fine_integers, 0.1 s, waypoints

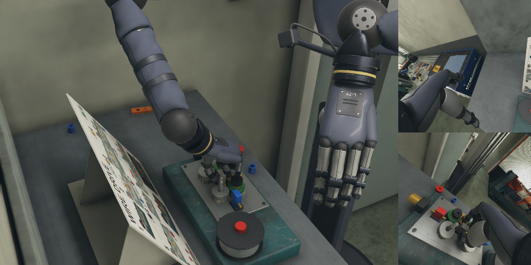R 266 -286 963, -1 2 -100, -66 75 2, 10, tips 15 29 124, 15 65 125, 7 43 74, -10 41 65, -21 39 60. L 503 -78 1239, 0 0 -100, -100 0 0, 96, tips 15 12 123, 21 -106 124, 4 -106 125, -13 -107 122, -28 -104 102. Camera 1074 -126 1739, -76 -20 -62, -26 97 0
26615,-28617,96264,10974,-29379,-378,998,1505,2920,12437,1512,6500,12508,672,4336,7390,-1017,4130,6499,-2126,3917,5971,50289,-7787,123879,-22217,22212,5,9600,1505,1196,12310,2112,-10564,12424,398,-10617,12530,-1256,-10692,12153,-2816,-10436,10223

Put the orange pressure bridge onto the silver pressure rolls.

26637,-28652,97448,10973,-29382,-376,949,1524,2963,12439,1507,6513,12595,667,4346,7411,-1018,4032,6571,-2114,3905,5829,50266,-7842,123870,-22313,22116,4,9600,1503,1195,12310,2112,-10563,12425,398,-10616,12531,-1257,-10692,12153,-2817,-10435,10223
